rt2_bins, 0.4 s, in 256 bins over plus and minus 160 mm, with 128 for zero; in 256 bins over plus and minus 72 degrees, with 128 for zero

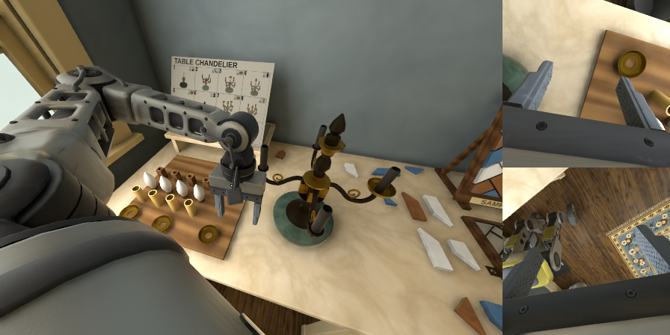R 250 -390 441, 0 0 -100, 0 -100 0, 110. L 260 202 149, -19 -8 -98, -39 92 -1, 75. Base. Head 36 44. Camera 106 49 511, 58 43 -69, 59 -80 0

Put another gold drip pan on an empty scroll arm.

0 128 128 128 128 128 128 0 100 177 80 126 131 124 80 128 128 128 128 128
